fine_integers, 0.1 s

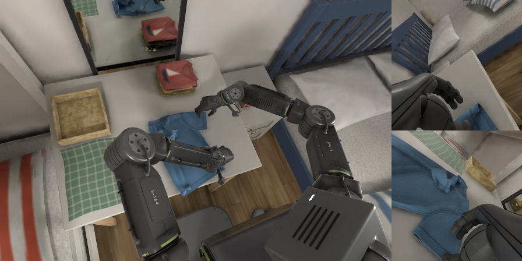R 569 -114 837, 1 2 -100, 28 96 2, 29, tips 13 18 104, 20 60 105, 5 61 106, -8 34 56, -18 33 51. L 344 -98 841, 0 2 -100, -21 98 2, 27, tips 13 -21 104, 20 -60 105, 5 -60 105, -8 -34 55, -18 -33 50. Base. Camera 190 221 1748, 32 -27 -91, -35 -92 15
56942,-11449,83734,4387,31069,349,2943,1292,1834,10409,1985,6009,10518,491,6063,10561,-811,3364,5580,-1790,3277,5050,34387,-9834,84086,3395,-31210,-285,2654,1290,-2113,10382,2010,-6041,10482,513,-6011,10535,-804,-3359,5519,-1764,-3306,4962,0,0,0

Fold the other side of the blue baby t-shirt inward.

57100,-11627,82341,4424,30986,720,2957,1304,1803,10414,1990,6024,10520,489,6081,10566,-812,3365,5587,-1774,3278,5060,34329,-10135,82631,3346,-31257,-505,2416,1290,-2413,10382,1975,-5999,10549,513,-5811,10435,-904,-3359,5519,-1761,-3276,5054,6,4,0
